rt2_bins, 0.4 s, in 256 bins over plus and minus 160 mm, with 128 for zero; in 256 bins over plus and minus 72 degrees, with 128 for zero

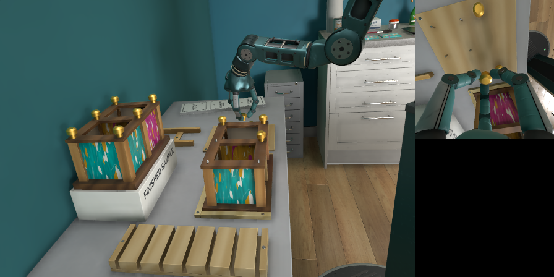R 441 251 110, 1 -4 -100, -97 -26 0, 20, tips 0 -17 153, 17 10 152, -15 9 152. Base. Camera -560 735 525, 86 -30 -40, -37 -92 -11

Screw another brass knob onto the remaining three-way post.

0 60 182 174 129 129 156 247 128 128 128 128 128 128 128 128 128 128 128 128
